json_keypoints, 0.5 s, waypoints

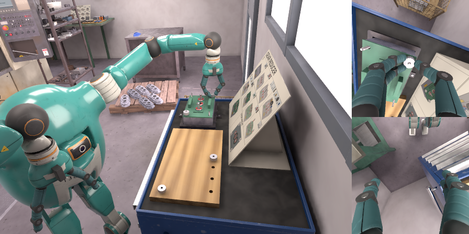R 367 -150 1073, 0 0 -100, 0 100 0, 126, tips 0 -75 146, 12 74 147, -12 74 147. L 353 594 1039, 0 0 -100, 75 67 -1, 15, tips 0 16 145, 12 -16 147, -12 -16 146. Base. Camera 842 -281 1534, -54 66 -52, 80 59 -8
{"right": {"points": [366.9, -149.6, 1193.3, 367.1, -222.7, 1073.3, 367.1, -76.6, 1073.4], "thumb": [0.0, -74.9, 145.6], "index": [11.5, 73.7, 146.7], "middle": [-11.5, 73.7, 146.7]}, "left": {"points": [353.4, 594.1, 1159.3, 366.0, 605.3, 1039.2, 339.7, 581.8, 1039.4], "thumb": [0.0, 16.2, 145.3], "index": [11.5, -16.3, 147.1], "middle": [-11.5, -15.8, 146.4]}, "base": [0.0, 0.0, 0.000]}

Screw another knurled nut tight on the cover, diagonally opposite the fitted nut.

{"right": {"points": [366.8, -149.4, 1193.3, 367.1, -222.4, 1073.3, 367.0, -76.3, 1073.3], "index": [11.5, 73.6, 146.8], "middle": [-11.5, 73.6, 146.8]}, "left": {"points": [352.6, 591.4, 1159.7, 362.3, 588.2, 1039.7, 342.9, 594.6, 1039.7], "thumb": [0.0, 3.9, 140.2], "index": [11.5, -4.5, 143.0], "middle": [-11.5, -7.3, 143.2]}, "base": [0.1, 0.0, 0.000]}
